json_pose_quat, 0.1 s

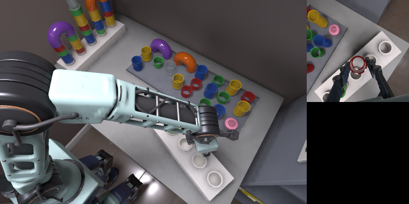R 430 -323 147, 14 -13 -98, -69 -72 0, 52. Base. Camera 223 -290 827, 32 29 -90, 60 -80 -5
{"arm": {"position": [0.430, -0.323, 0.147], "rotation": [0.035, 0.924, -0.370, 0.091], "gripper": 0.052}, "base": [0.000, 0.000, 0.000]}

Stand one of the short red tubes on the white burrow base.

{"arm": {"position": [0.427, -0.329, 0.138], "rotation": [0.041, 0.922, -0.374, 0.092], "gripper": 0.047}}
